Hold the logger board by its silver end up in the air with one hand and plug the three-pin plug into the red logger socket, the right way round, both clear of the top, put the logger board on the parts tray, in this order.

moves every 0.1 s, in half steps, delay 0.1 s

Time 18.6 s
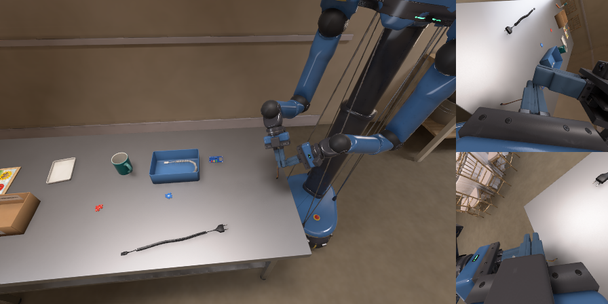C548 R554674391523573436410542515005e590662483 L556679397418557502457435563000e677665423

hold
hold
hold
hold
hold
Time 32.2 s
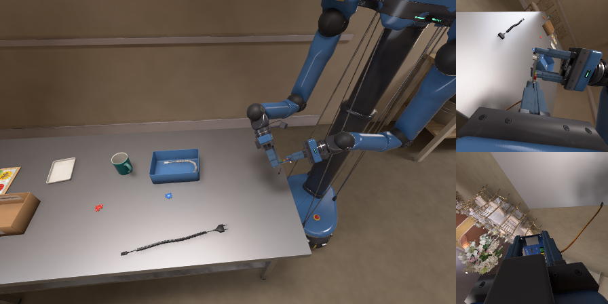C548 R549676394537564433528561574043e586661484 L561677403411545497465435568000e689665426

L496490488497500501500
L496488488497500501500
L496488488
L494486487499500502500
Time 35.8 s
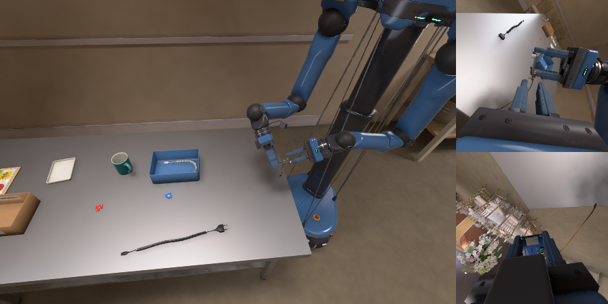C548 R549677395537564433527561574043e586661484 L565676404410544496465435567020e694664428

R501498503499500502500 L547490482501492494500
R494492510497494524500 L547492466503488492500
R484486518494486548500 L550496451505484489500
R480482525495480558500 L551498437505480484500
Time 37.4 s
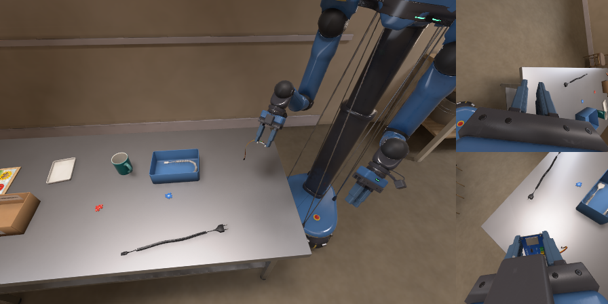C548 R534663414461577449416493553043e599664493 L612675345456576452411456512020e685665429

R497496505 L512500481
L501500498500498500500
L499500502500498500500
hold
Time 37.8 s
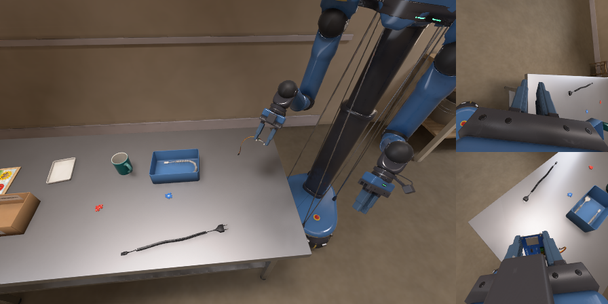C548 R533663414459577451415487552043e599664493 L614675343459576450410457510020e684665428

R500498500500498500500 L500500500
hold
R500500500
hold
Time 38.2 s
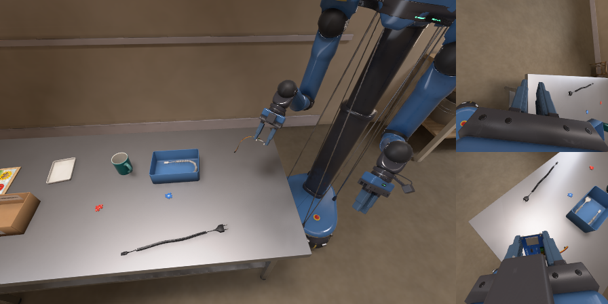C548 R533663414459577451415487551043e599664493 L614675343459576450410458510020e684665428

hold
hold
hold
hold
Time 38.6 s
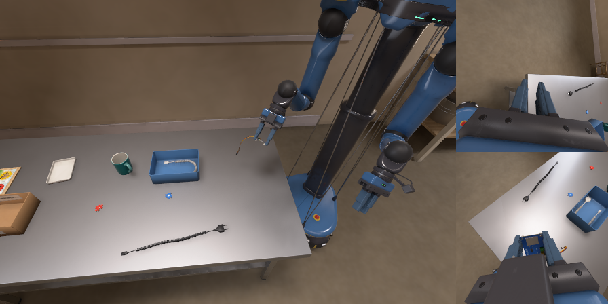C548 R533663414459577451415487551043e599664493 L614675343459576450410458510020e684665428

hold
hold
hold
hold
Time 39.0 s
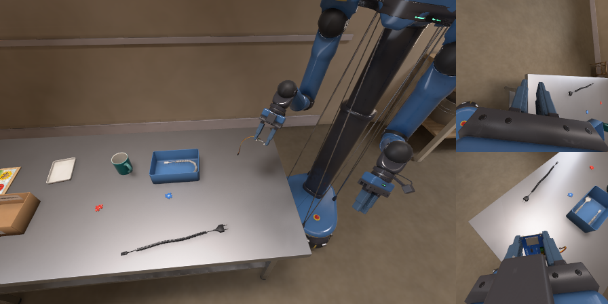C548 R533663414459577451415487551043e599664493 L614675343459576450410458510020e684665428

B499500501
B495498504
B488494508
B480491514
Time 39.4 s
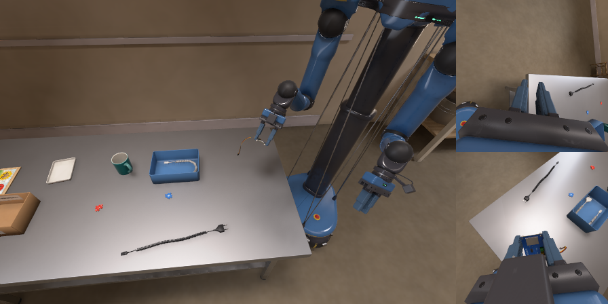C548 R535663414460577450414487550043e600664495 L616676344460577450410458508020e686665431

B472488520
B465484525
B460481529
B455479532
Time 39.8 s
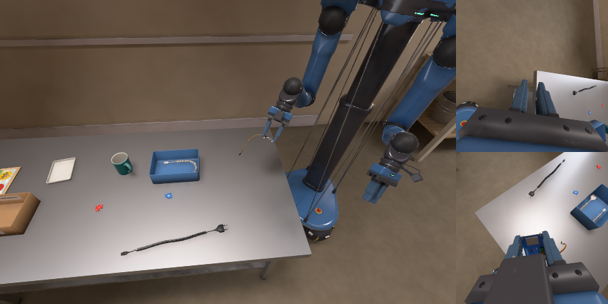C548 R546663421463577447411487543043e604664506 L632675357463576447409458502020e695665448

L499498502 B451477536
B448475539
B446474540
B444473541
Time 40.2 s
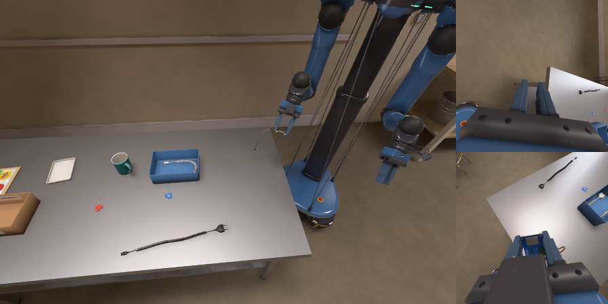C548 R561663432470577444406487533043e609664523 L654675379470576443410458491020e706665476

B443473541
B444473541
B446474540
B449475538
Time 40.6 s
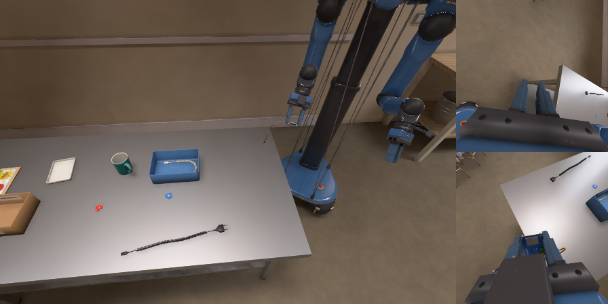C548 R576663447477577440403487521043e613664543 L676675406477576439412458480020e714665509

B453478535
B458480531
B463483527
B469486522
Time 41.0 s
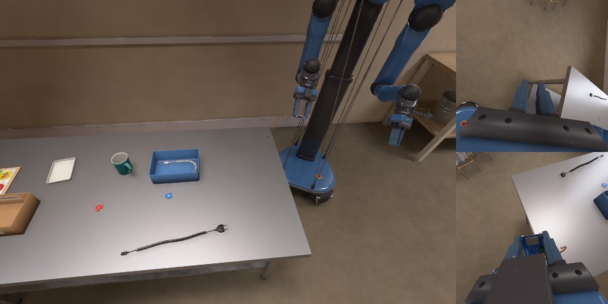C548 R586663460483577438401487511043e613664558 L689675428483576437414458471020e718665534

B475489517
B483492512
B491496507
B497498504
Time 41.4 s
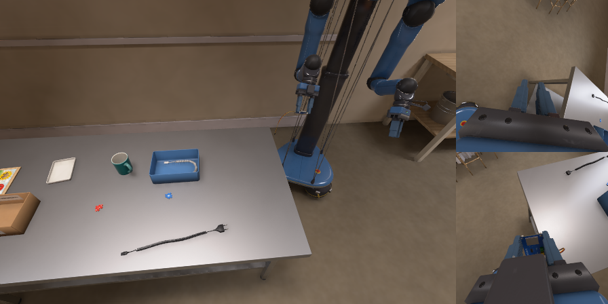C548 R590662466486576437401487507043e613664565 L694675438486576437415458468020e719665545

B497496505
B494492509
B489486515
B486481520
